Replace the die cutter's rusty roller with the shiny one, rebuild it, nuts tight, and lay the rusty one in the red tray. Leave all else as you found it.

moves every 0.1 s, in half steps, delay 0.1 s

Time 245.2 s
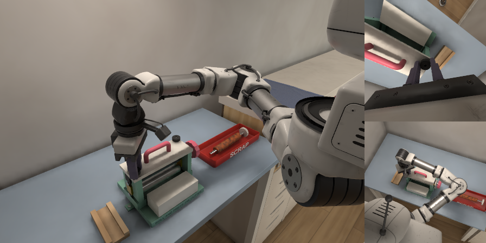C530 R470604362500600501488501401026e545560409

R500500500500592500500
R500500500500614500500
R500500500500618500500
R499500502500620500500
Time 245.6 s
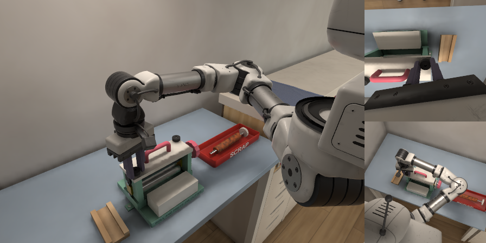C530 R470604362500600501430501428026e545557409

R499500502500620500500
R500500503500618500500
R502500501498618499500
R502500501498620499500
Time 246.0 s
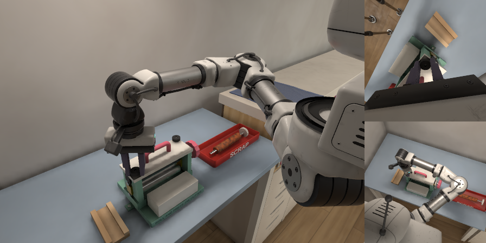C530 R469604362500600501400500507026e546551409

R502500501500620500500
R503500503501618498500
R503500503500618497500
R504500501498620499500
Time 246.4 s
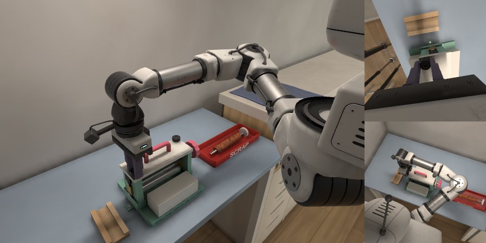C530 R469604362500600501442500581026e547545407

R504500501500620497500
R504500501500618497500
R504500501498618499500e503490497
R504500501498620499500e503500500
